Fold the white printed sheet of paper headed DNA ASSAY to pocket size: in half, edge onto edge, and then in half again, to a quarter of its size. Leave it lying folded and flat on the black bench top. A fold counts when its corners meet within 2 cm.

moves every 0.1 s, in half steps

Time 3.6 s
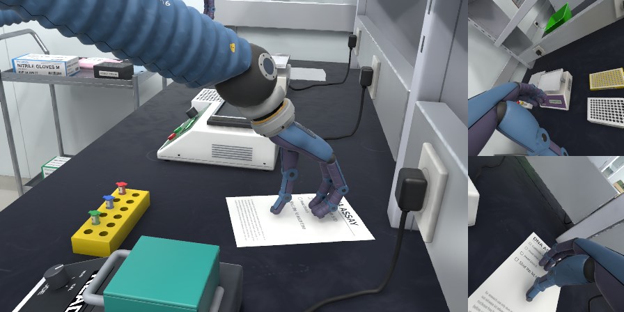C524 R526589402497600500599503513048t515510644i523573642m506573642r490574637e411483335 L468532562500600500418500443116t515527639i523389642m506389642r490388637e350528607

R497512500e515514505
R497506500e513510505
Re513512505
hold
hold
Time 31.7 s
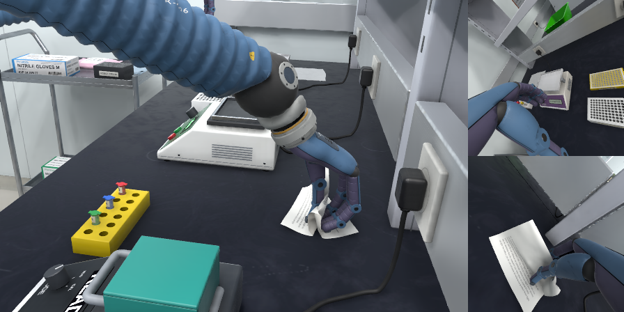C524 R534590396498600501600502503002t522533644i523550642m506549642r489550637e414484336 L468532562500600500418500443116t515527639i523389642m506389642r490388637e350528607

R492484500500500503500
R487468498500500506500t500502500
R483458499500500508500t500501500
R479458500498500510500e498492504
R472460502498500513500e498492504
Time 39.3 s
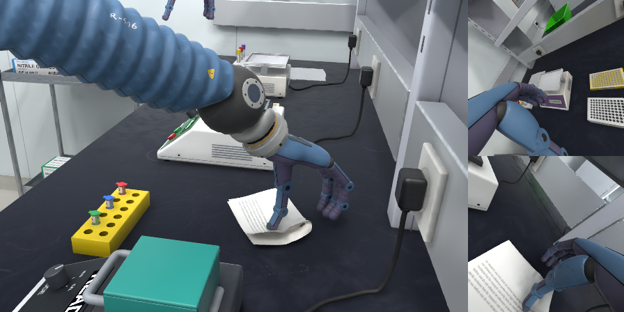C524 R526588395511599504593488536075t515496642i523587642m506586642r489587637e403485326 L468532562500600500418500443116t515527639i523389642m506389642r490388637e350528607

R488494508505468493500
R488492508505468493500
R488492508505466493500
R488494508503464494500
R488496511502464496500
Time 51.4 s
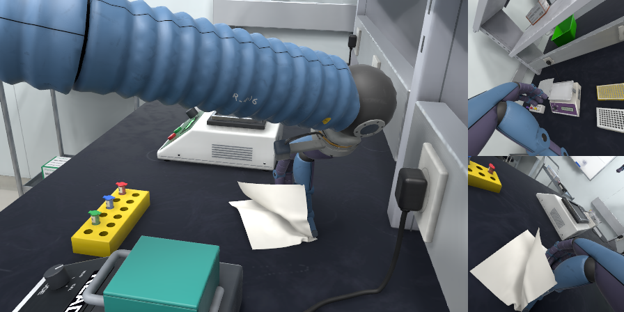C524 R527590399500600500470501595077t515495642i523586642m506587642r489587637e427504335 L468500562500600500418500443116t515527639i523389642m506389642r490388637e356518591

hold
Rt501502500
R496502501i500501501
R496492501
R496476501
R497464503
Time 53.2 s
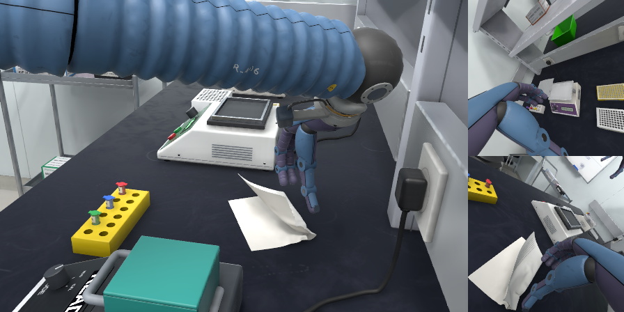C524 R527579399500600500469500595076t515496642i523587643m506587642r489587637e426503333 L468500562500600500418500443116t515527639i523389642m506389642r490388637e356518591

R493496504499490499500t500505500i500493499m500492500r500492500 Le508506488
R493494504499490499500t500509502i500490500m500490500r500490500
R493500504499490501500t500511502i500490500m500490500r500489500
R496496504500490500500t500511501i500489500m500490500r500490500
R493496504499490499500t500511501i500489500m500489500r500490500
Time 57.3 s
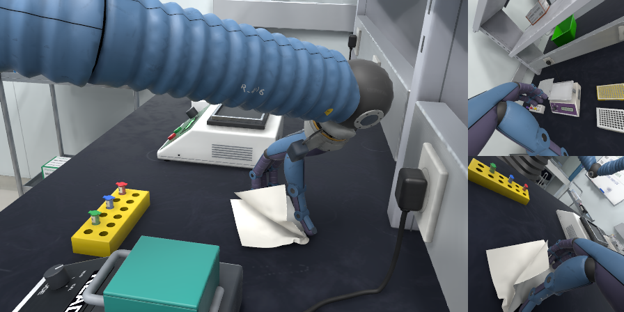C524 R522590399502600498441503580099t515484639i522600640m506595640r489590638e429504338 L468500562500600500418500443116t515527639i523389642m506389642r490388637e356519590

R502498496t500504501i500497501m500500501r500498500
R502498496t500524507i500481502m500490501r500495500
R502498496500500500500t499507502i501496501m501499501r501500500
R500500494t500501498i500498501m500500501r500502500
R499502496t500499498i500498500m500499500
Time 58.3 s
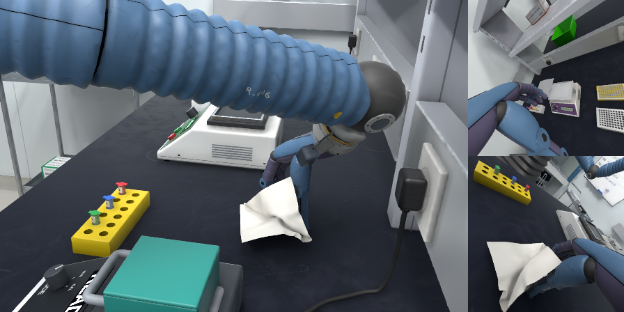C524 R524589396501600499441501581043t514516647i522570640m506576641r489583638e430504339 L468500561500600500418500443116t515527639i523389642m506389642r490388637e356519590

R499504499t501502499i501501501m500496501r500490500
Rt501501499i501498501m500494501r500490500
Rt501499499m500495500r500490500
Rt500499499i500499500m500496500r500490500
Ri500499501m500497500r500492500
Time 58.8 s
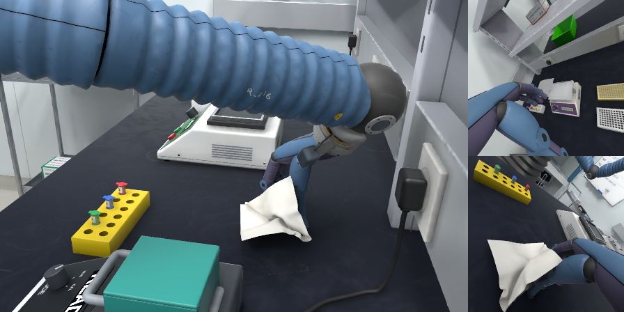C524 R524590396501600499441501580039t515514645i523568641m506569641r489567638e430504339 L468500562500600500418500443116t515527639i523389642m506389642r490388637e356519590

Rt500499500m500497501r500494500
R499490499
R499476499r500498500
R497462500i500499500
R497452503i501501500m500503500r500506500
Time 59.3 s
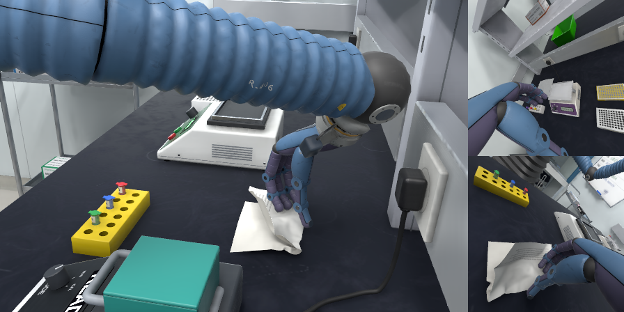C524 R525585396501600499441501580038t515514645i523567642m506566642r489562638e430504338 L469500561500600500418500443116t515527639i523389642m506389642r490388637e356519590

R499446501t500496499i501505500m500507499r500511500
R500442503t500493499i500509500m500509500r500513500e508484514 Le506502492
R501440501t500490499i500510500m500510500r500512500
R501442501t500489498i500511500m500511500r500511500
R499460501t500489498i500511500m500511500r500511500
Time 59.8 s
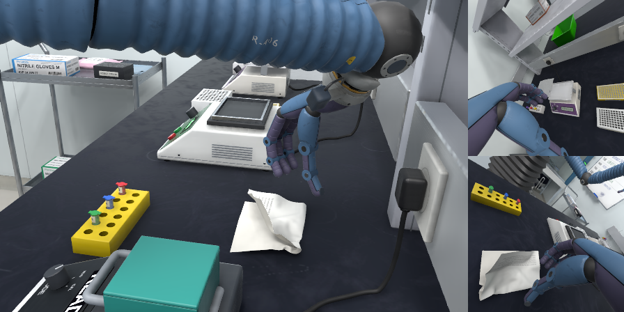C524 R526571396501600500441501580064t515503643i523581642m506582642r489582638e429500337 L468500562500600500418500443116t515527639i523389642m506389642r490388637e356519590

R497482500t500490498i500510500m500510500r500510500
hold
hold
R497498497500508500500t500501500i500499500m500499500r500499500
R497500494500516500500t500506501i500495500m500495500r500495500
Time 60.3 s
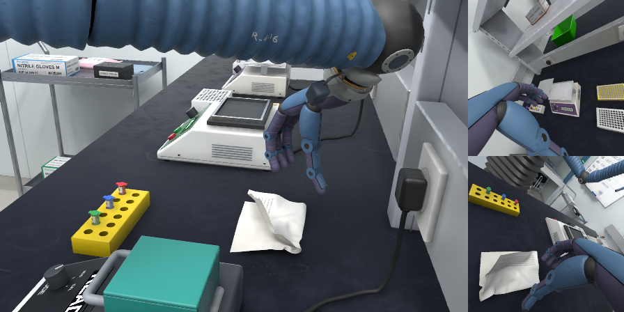C524 R526571395501600499444501583078t515496642i523588642m506589642r489589638e428500337 L469500562500600500418500443116t515527639i523389642m506389642r490388637e356519590

R496500490500520500500t500509502i500491500m500491500r500491500
R498500491500520500500t500510502i500490500m500490500r500490500
R498502491500520500500t500510501i500489500m500489500r500489500
R498502491500520500500t500511501i500489500m500489500r500489500
R499502490500520500500t500502501i500498500m500499500r500495500
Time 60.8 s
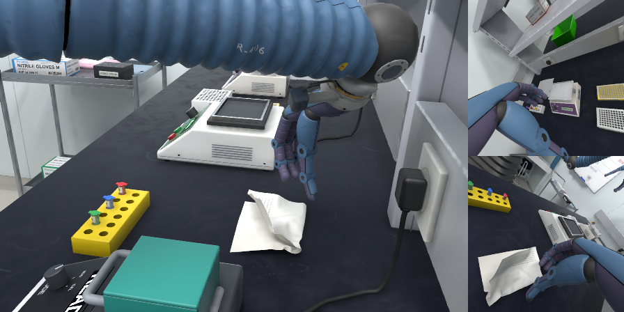C524 R526572393500600499460501592045t515512644i523572642m506572642r489572638e425501332 L468500562500600500418500443116t515527639i523389642m506389642r490388637e356519590

R499500490499518499500t500516502i499491498m500495499r500495500
R498500491499518499500t500502500i500498500m500497500e494498497
R498500491500520500500t500505500i500496500m500497500
R498500491500520500500t501518499i499489497m500493498
R498502491500520500500t500501500i500499500m500499500
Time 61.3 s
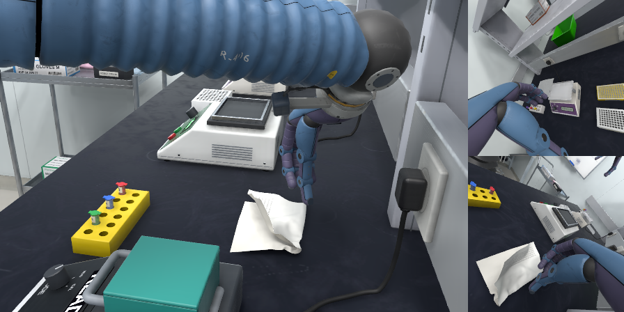C524 R526574390500600498477502597022t516527645i522562640m506566641r489569638e422501328 L468500562500600500418500443116t515527639i523389642m506389642r490388637e356519590

R498502491500520500500t500492499i500503501
R498502491499520499500t499486499
R498500489499520499500
R498500491501518499500
R498500491501518499500
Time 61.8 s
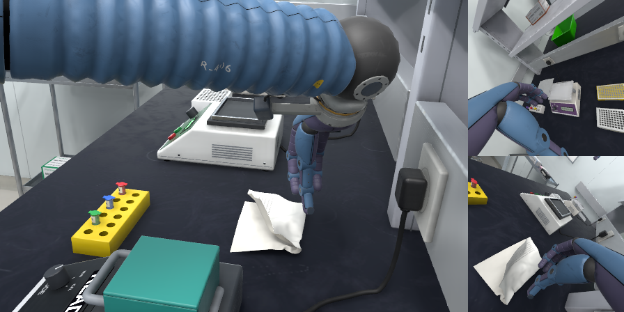C524 R527575388500600498494502600039t515514644i523568642m506568642r489569638e418503324 L468500562500600500418500443116t515527639i523389642m506389642r490388637e356519590

R498502491500520500500
R498500491499520499500
R498500491499520499500
R499500490500520500500
R498500491500520500500
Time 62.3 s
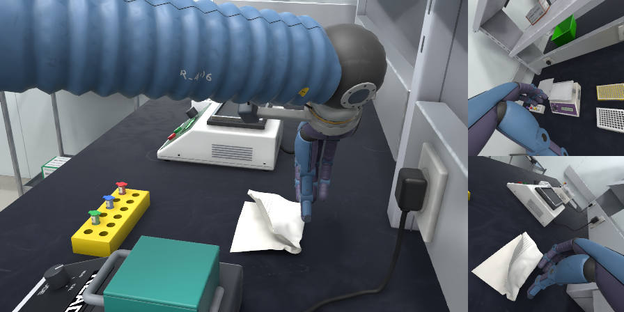C524 R527577385500600498512502599039t515514644i523568642m506568642r489569638e414504320 L468500562500600500418500443116t515527639i523389642m506389642r490388637e356519590

R498502491500520500500
R498500491499518499500
R497498494
R497496500500504500500
hold
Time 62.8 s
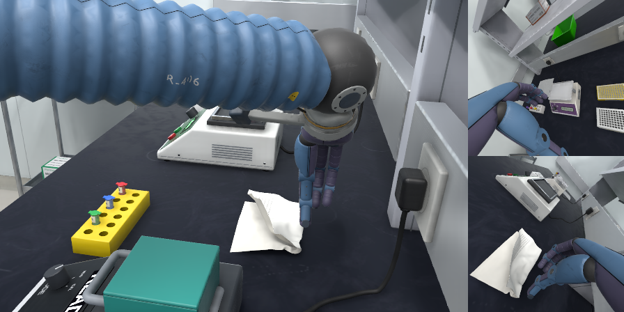C524 R527578384499600497525503597039t515514644i523568642m506568642r489569638e412505317 L468500562500600500418500443116t515527639i523389642m506389642r490388637e356519590

hold
R491510502500500497500
R488524505499500496500
R488530505
R491526505500498497500
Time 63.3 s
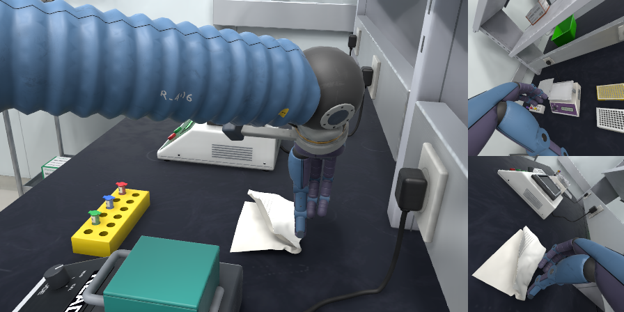C524 R526584384501600497525503597039t515514644i523568642m506568642r489569638e411506317 L468500562500600500418500443116t515527639i523389642m506389642r490388637e356519590

R493524504
R494518503
R497516503
R499514501
R497508500
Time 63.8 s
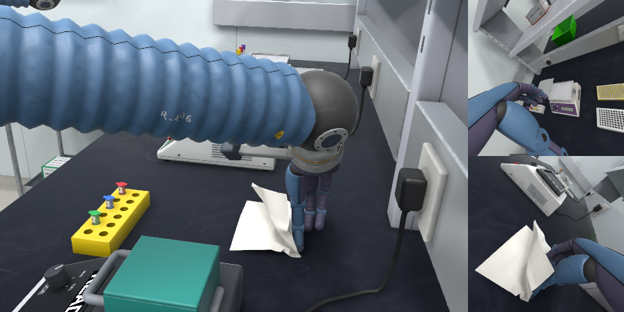C524 R526589385502600497524503597040t514514644i523568642m506568642r489569638e412507317 L468500562500600500418500443116t515527639i523389642m506389642r490388637e356519590

hold
hold
Ri501501500
Rt501501500
hold
Rt499490499i500510500m500510500r500510500
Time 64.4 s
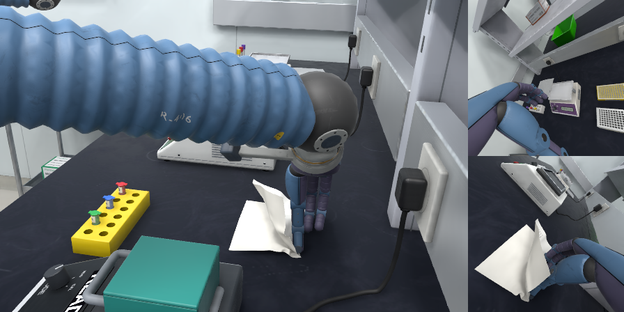C524 R526589385502600497524503597039t515514644i524568642m506568642r489569638e412507318 L468500562500600500418500443116t515527639i523389642m506389642r490388637e356519590

Rt499490499
hold
Ri500505501
hold
hold
hold
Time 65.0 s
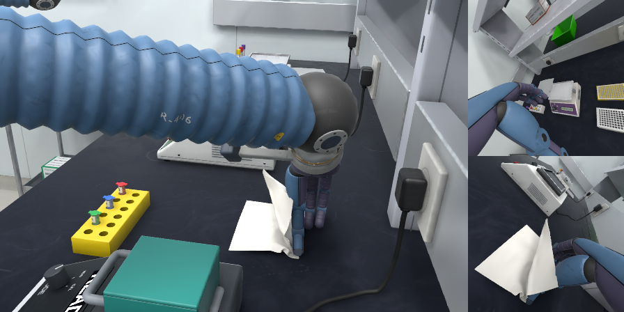C524 R526590385502600497524502597055t514507644i523575642m506578642r489579638e412507317 L468500562500600500418500443116t515527639i523389642m506389642r490388637e356519590

hold
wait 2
R499484499
R501470499
R503462500
R501464499e508490506
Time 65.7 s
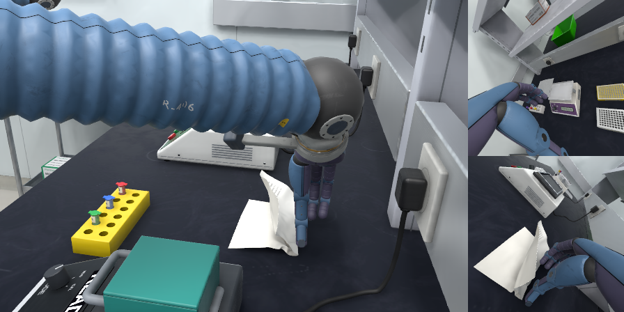C524 R527586385502600497524503597059t514504643i523578642m506578642r489579638e412507317 L469500562500600500418500443116t515527639i523389642m506389642r490388637e356519590

R499476499e510492507
R497486500e510496507
Re511500509
R499494501
hold
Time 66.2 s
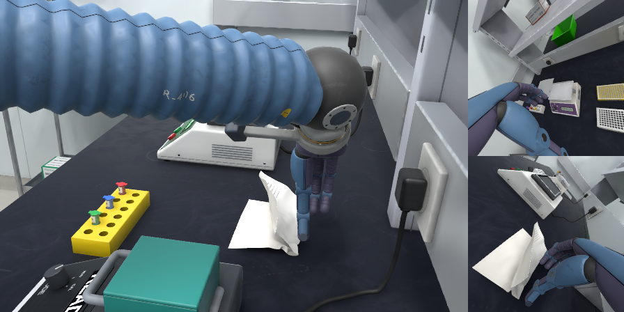C524 R527583384502600497524503597059t514504643i523578642m506578642r489579638e412506317 L468500562500600500418500443116t515527639i523389642m506389642r490388637e356519590

R497494500499504499500t501502500i500498500m500498500r500498500
R496490496501516499500t501505501i500495500m500495500r500494500
R493484493504528499500t501508501i500491500m500492500r500491500
R493480490504534499500t500510501i500490500m500490500r500490500
R496480490504536499500t500511500i500489500m500489500r500490500
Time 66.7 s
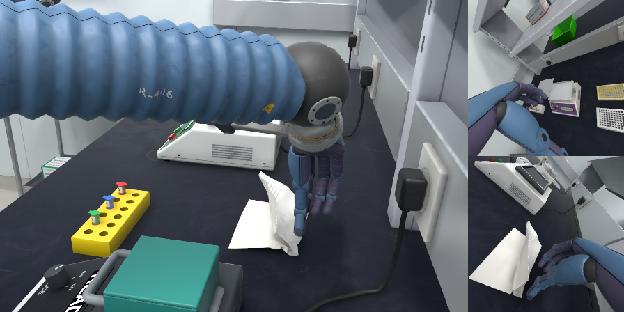C524 R527581383502600499544500590039t515514644i523568642m506568642r489568638e408507313 L468500562500600500418500443116t515527639i523389642m506389642r490388637e356519590

R496480490504538499500t500511500i500489500m500489500
R496480490504538499500t500504500i500495500m500495500r500494499
R496480490504536499500t500504500i500496500m500496500r500495500
R496482490504536499500t500504500i499497499m500499499
R493484493503536497500t501515500i499492497m500497498r500498500
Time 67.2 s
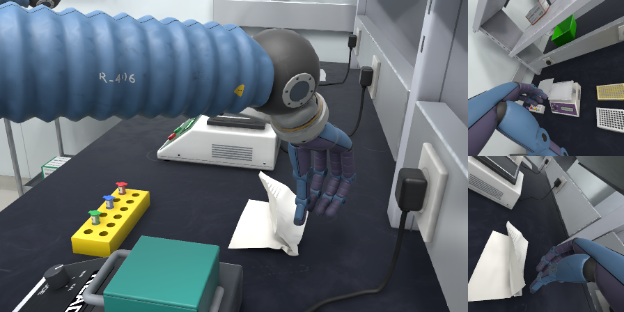C524 R527577380503600502572497569019t515524644i523558642m506559641r489559638e401509308 L468500562500600500418500443116t515527639i523389642m506389642r490388637e356519590

R492488491501536499500t500501500i500499500m500499500
R492492494501536499500i501502501
R492494497500536497500
R492494497500536497500t500498500
R492496497500536497500i500501500
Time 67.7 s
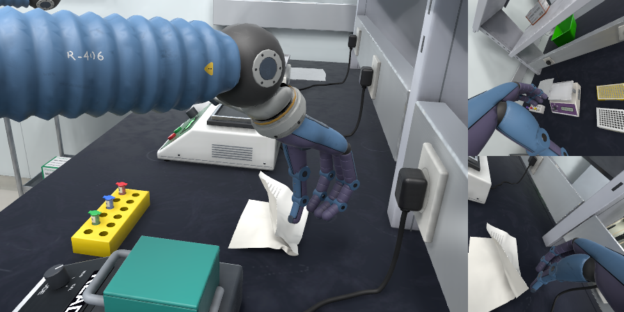C524 R525576378505600501591495542019t515525644i523558642m506558642r489559637e396510305 L468500562500600500418500443116t515527639i523389642m506389642r490388637e356519590

R492496497502536496500
R493496498502536496500e500506503
R493494495500536497500
R492494497500536497500
R492494497500538497500
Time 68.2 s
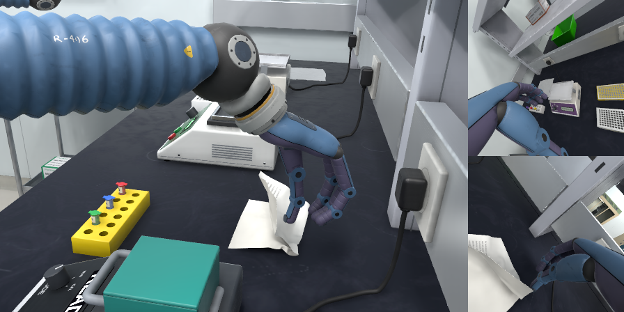C524 R524576377508600500599492509019t515525644i523559642m506558642r489559637e395512304 L468500562500600500418500443116t515527639i523389642m506389642r490388637e357519590

R493496498502538496500
R493496498502536496500
R493496498500534497500
R496496498499522499500
hold
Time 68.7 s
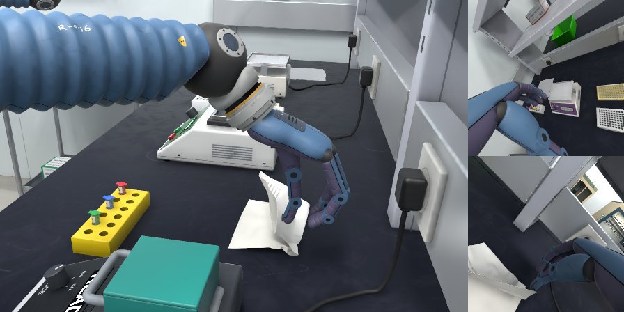C524 R524576376511599498598489482019t515525644i523559642m506558642r489559637e397511305 L468500562500600500418500443116t515527639i523389642m506389642r490388637e357519590

hold
hold
R487500509499498496500
R478508517499500490500
R474512516498500489500
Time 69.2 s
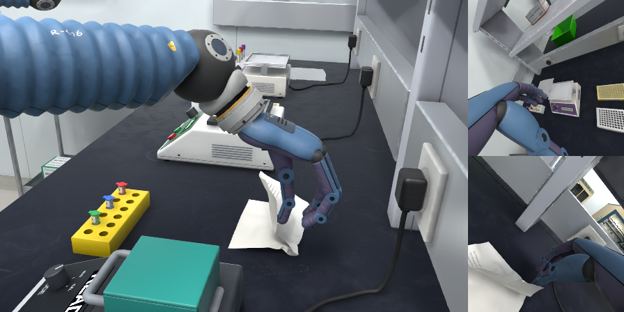C524 R522577378514599497597486482019t515525644i523559642m506558642r489559637e396511304 L468500562500600500418500443116t515527639i523389642m506389642r490388637e357519590

R475512512499500490500
R474514507499500493500
R476516506499500496500
R479518503
R481518503e499508501
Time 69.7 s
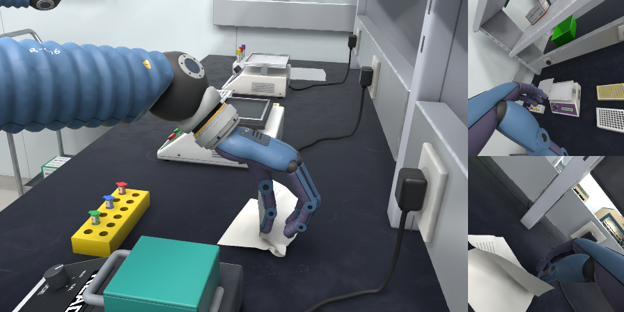C524 R516583380520598496596480483019t515525644i523559642m506558642r489559637e393512302 L468500562500600500418500443116t515527639i523389642m506389642r490388637e357519590

R484518504
R489514502501500501500
R491512502501500507500
R493512501501500510500
R496510501502500514500
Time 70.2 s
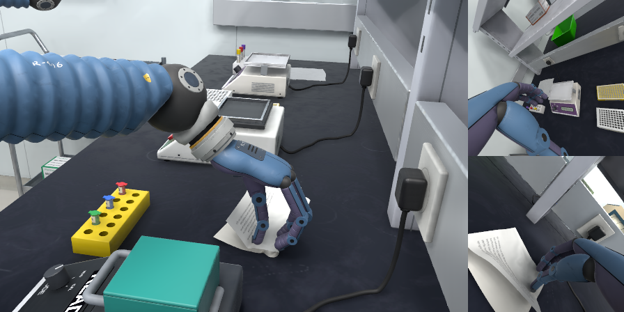C524 R514588380514599497597486483019t515525644i523559642m506558642r489559637e393513303 L468500562500600500418500443116t515527639i523389642m506389642r490388637e357519590

R500508500505500520500
R504506499505500526500
R506504497505500526500
R501504499502500517500
hold
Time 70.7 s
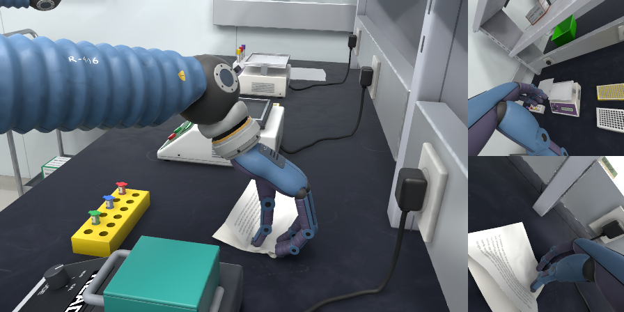C524 R514590380496600500598504482019t515525644i523559642m506558641r489559637e398511306 L468500562500600500418500443116t515527639i523389642m506389642r490388637e357519590

hold
Rm501501501
hold
hold
hold
R500498500501500510500
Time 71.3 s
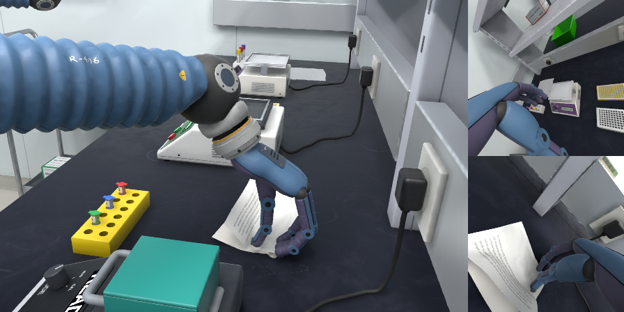C524 R514590380495600500598505482019t515525644i523559642m507558642r489559637e399511306 L468500562500600500418500443116t515527639i523389642m506389642r490388637e357519590

R503498500503500519500m500501501
R501496501502500514500
hold
Ri499500501
R496498498m499501502
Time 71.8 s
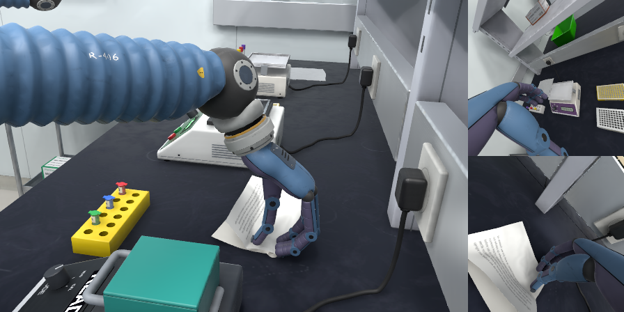C524 R514589380487599502598514482019t515525645i523558642m506558642r489559637e401510308 L468500562500600500418500443116t515527639i523389642m506389642r490388637e357519590

Rt499494500m499500500
Rt497477498
Rt497477498i501500500
Rt497480498
hold
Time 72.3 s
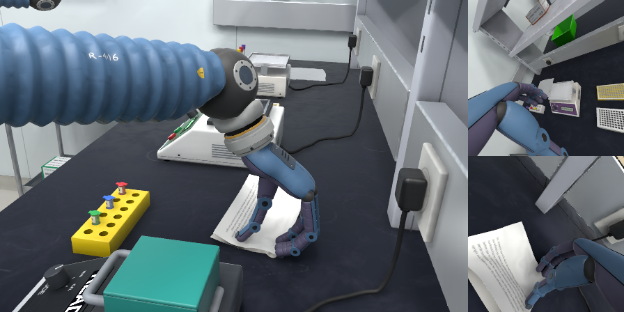C524 R514589380487599502598514483041t512501643i523557642m505558642r489559637e401510308 L468500562500600500418500443116t515527639i523389642m506389642r490388637e357519590

hold
Rt500499499
R497498500
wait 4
R494498500500500492500
R493500501498500483500
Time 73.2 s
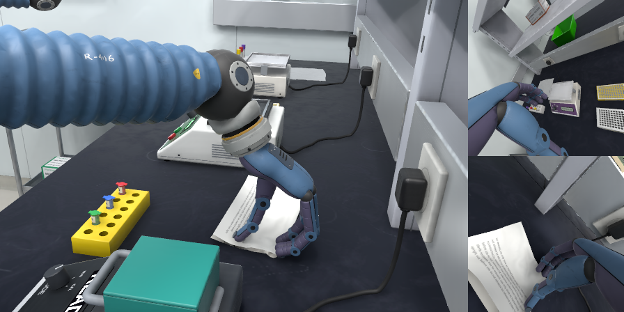C524 R514589380489599502598511482045t511498642i523557642m505558642r489559637e400511307 L468500562500600500418500443116t515527639i523389642m506389642r490388637e357519590

R490500501497500481500
R491500502497500481500
hold
R497500500499500496500
hold
hold
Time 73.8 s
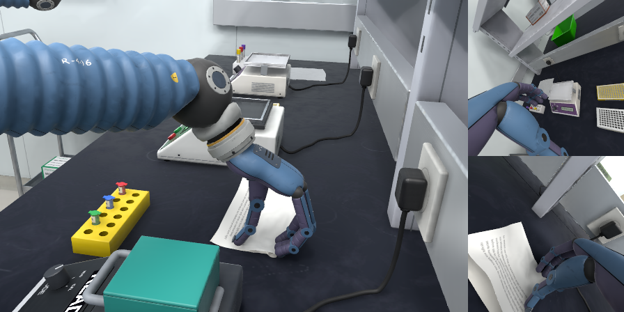C524 R514590381500600500598500482044t511498642i523556642m505557641r489559637e398512305 L468500562500600500418500443116t515527639i523389642m506389642r490388637e357519590

hold
R499500499500500500500
hold
R499500499500500500500
hold
hold
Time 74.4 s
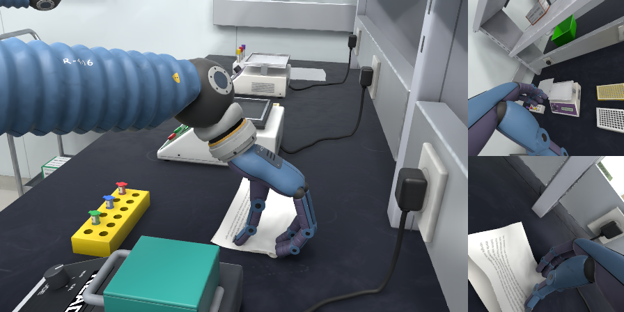C524 R514590380500600500598500482044t511498642i523556642m505557641r489559637e398511305 L468500562500600500418500443116t515527639i523389642m506389642r490388637e357519590

R497500500500500500500t501509502i500499501m501500501
Rt502515502
hold
hold
hold
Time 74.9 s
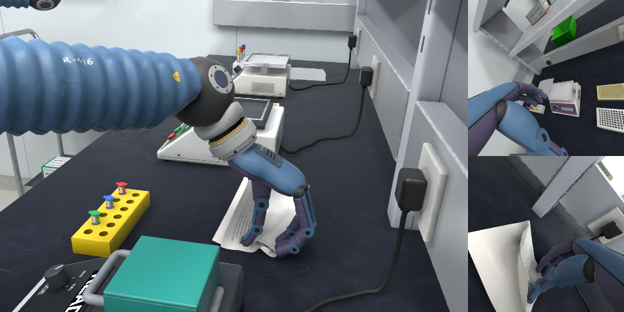C524 R514590381499600500598501483033t512509644i523556643m506557642r489559637e398511305 L468500562500600500418500443116t515527639i523389642m506389642r490388637e357519590

hold
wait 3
R499488499
R499476499
R504464499
R507458499
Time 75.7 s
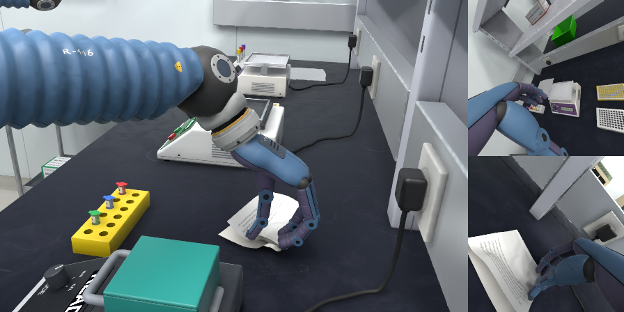C524 R516585380500600500598500482028t513513644i523555643m506557642r489559637e397511305 L469500562500600500418500443116t515527639i523389642m506389642r490388637e357519590

R511456498
R514456495
R517456495
R520456495
R520456495
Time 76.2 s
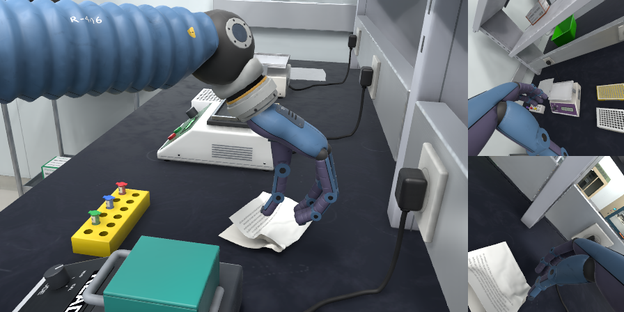C524 R521575379500600500598500482028t513513644i523555643m506557642r489559637e399510306 L468500562500600500418500443116t515527639i523389642m506389642r490388637e357519590

R519458497
R510472499
hold
R497494500
hold
R497494500500502500500t502506500i500509499m500507500r500506500
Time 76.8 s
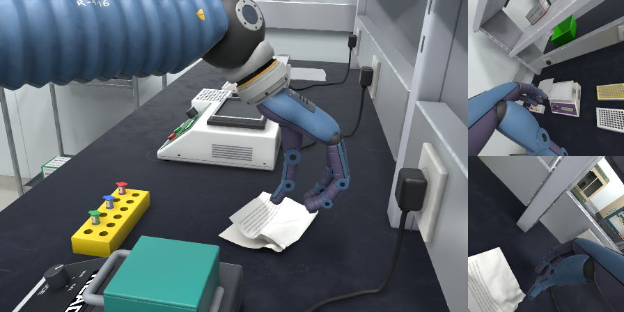C524 R523570378500600500598500482028t513513644i523555643m506557642r489559637e400510307 L468500562500600500418500443116t515527639i523389642m506389642r490388637e357519590

R498496504500516500500t502502500i500513499m500511500r500510500
R497498508500528500500t501497500i500514500m500513500r500512500
R497498511500534500500t500491499i500512500m500512500r500511500
R497498508500536500500t500489499i500511500m500511500r500511500
R497498508500536500500t500489499i500511500m500510500r500511500
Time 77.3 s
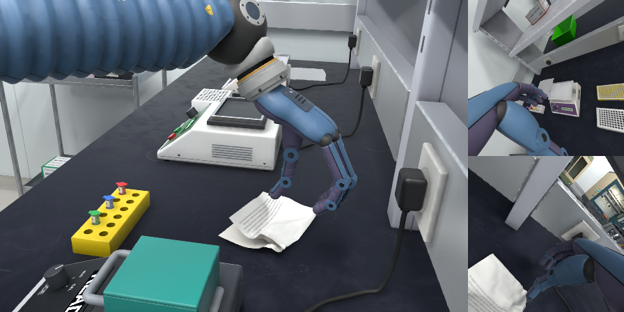C524 R523571380500600501590501456054t515507644i523577642m506577642r489577638e404508310 L468500562500600500418500443116t515527639i523389642m506389642r490388637e357519590

R497498508500536500500t500490499i500508500m500508500r500508500
R497498508500536500500
R498498510499536501500
R497498508499536501500
R497498511500536500500
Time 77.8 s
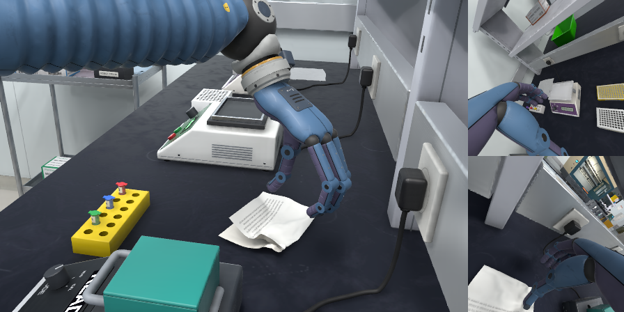C524 R523572382499600501570501429068t515499643i523583642m506583642r489583638e411507316 L468500562500600500418500443116t515527639i523389642m506389642r490388637e357519590

R497498508500536500500
R497498508499536501500
R497498508499536501500e534490534
R498500510499536499500e534490534
R497500508500536500500e531492534
